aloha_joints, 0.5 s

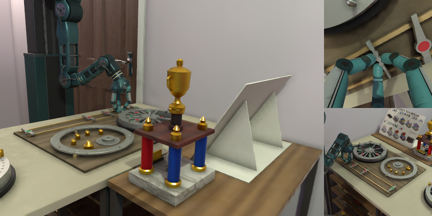R joints -10 -8 130 11 -84 165, 368 74 28, 0 0 -100, -89 -46 0, 10, tips 0 -13 153, 13 8 153, -10 6 154. Torso joints 637. Base. Camera 1260 -828 353, -56 79 -24, 81 59 5
[-0.177, -0.136, 2.271, 0.197, -1.460, 2.886, 0.07, 0.000, -0.013, 0.153, 0.013, 0.008, 0.153, -0.010, 0.006, 0.154, 0.637, 0.000, 0.000, 0.000]

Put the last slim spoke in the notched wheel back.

[-0.144, 0.010, 2.294, 0.291, -1.654, 2.808, 0.00, 0.000, -0.009, 0.152, 0.006, 0.004, 0.151, -0.008, 0.005, 0.151, 0.637, 0.000, 0.000, 0.000]
